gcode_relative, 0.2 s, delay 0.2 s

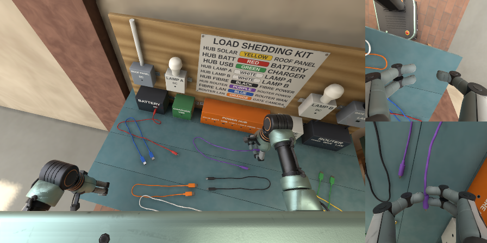R 432 -318 56, 0 1 -100, 100 8 0, 3, tips 0 -11 128, 12 7 130, -12 9 130. L 256 341 77, 0 0 -100, 0 100 0, 36, tips 0 27 130, 12 -26 131, -12 -26 130. Base. Head 0 58. Camera 120 0 817, 52 0 -85, 0 -100 0

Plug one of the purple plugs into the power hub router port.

T1 G91 G1 X1.3 Y-5.6 Z-0.8 A0.1 B0.1 C15.4 S0.2
T2 G91 G1 X0.0 Y0.0 Z0.0 A0.0 B0.0 C0.0 S36.3
